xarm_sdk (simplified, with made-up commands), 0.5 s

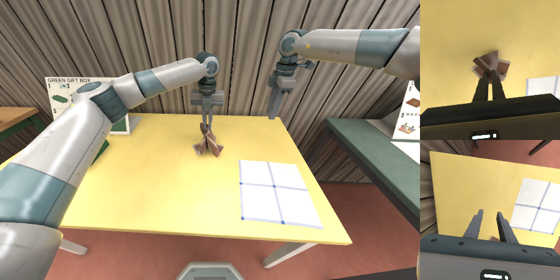R 682 -272 181, 0 0 -100, -100 8 0, 38. L 667 9 122, 0 0 -100, -7 -100 0, 10. Base. Head 0 41. Camera 140 -1 507, 75 0 -66, 0 -100 0
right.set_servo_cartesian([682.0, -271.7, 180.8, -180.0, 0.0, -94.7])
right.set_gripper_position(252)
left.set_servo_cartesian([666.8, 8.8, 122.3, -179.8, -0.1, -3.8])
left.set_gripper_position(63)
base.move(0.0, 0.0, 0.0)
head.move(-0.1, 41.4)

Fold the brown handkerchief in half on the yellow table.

right.set_servo_cartesian([681.9, -271.6, 180.8, -180.0, 0.0, -94.7])
left.set_servo_cartesian([651.3, 10.4, 81.9, -179.8, -0.1, -3.8])
left.set_gripper_position(31)
base.move(0.0, 0.1, 0.0)
head.move(-0.3, 41.4)
